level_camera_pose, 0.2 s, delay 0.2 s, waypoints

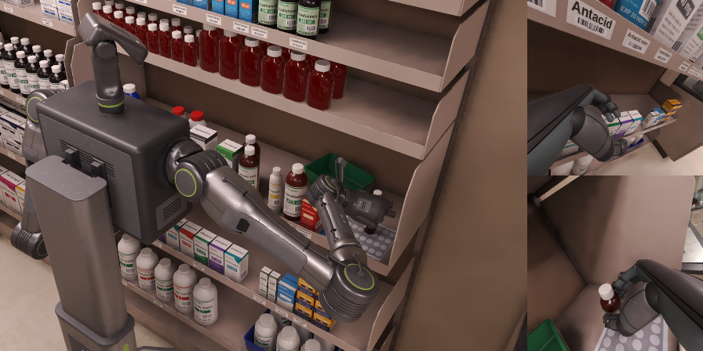R 369 979 1211, 32 66 68, 90 0 -43, 34, tips 18 27 148, 28 78 150, 7 79 149, -11 48 70, -25 48 63. L -288 1240 1444, 60 56 -57, -69 0 -72, 44, tips 18 -25 148, 28 -86 149, 8 -87 149, -12 -48 78, -25 -46 71. Camera 2189, 2 59 81, 100 -4 0
R592745553532566568590500457034t500500500i500500500m500500500r500500500l500500500 L428810611560556443431500428044t500500500i500500500m500500500r500500500l500500500

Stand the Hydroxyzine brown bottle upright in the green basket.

R591741556532566568590500457019t502520495i498488497m500491497r499502497l500501498 Lt500501500i500501500m500501501r500500499
